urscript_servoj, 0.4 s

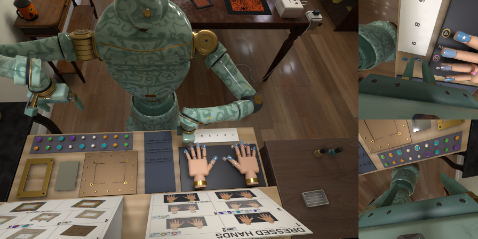R joints 125 70 -80 128 -116 140 -171, 370 -295 1024, -6 1 -100, 1 -100 -1, 110. L joints 76 44 -71 126 116 -125 31, 417 167 807, 0 0 -100, 100 0 0, 21. Torso joints 204. Base. Camera 778 71 1682, -47 7 -88, 5 100 5
servoj([2.1864, 1.2226, -1.4003, 2.2380, -2.0235, 2.4398, -2.9792]) # right
rq_move(0) # right
servoj([1.3306, 0.7691, -1.2474, 2.2078, 2.0314, -2.1780, 0.5432]) # left
rq_move(206) # left
set_torso([0.204])
set_base([0.000, 0.000, 0.0000])

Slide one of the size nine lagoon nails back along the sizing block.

servoj([2.1838, 1.2228, -1.4010, 2.2383, -2.0239, 2.4373, -2.9782]) # right
servoj([1.2757, 0.7593, -1.2282, 2.1976, 1.9896, -2.1848, 0.5312]) # left
rq_move(207) # left
set_base([0.000, 0.000, 0.0002])
